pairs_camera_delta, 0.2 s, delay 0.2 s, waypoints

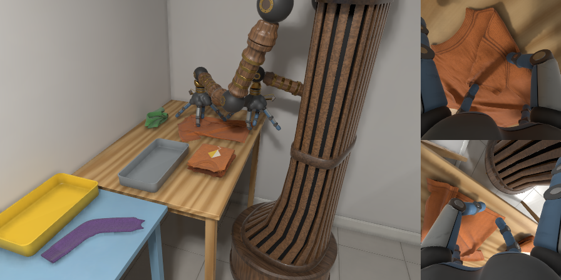R 228 -81 1659, -1 88 47, -49 40 -77, 39, tips 0 -30 179, 146 0 158, 0 29 179, -146 0 157. L -59 -120 1841, -2 89 46, 17 -46 87, 100, tips 0 60 179, 145 0 158, 0 -59 179, -146 0 157. Base. Camera 1580, 2 -88 -47

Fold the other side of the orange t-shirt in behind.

R: position x=+0 y=+0 z=+0 grip=-1 thumb thumb_x=+0 thumb_y=+0 thumb_z=+0 index index_x=+0 index_y=+0 index_z=+0 middle middle_x=+0 middle_y=+0 middle_z=+0 ring ring_x=+0 ring_y=+0 ring_z=+0 | L: position x=-1 y=+3 z=-5 grip=+11 thumb thumb_x=+0 thumb_y=+4 thumb_z=+0 index index_x=+0 index_y=+0 index_z=+0 middle middle_x=+0 middle_y=-5 middle_z=+0 ring ring_x=+0 ring_y=+0 ring_z=+0 | base forward=+0 left=+0 turn_left=+0.0
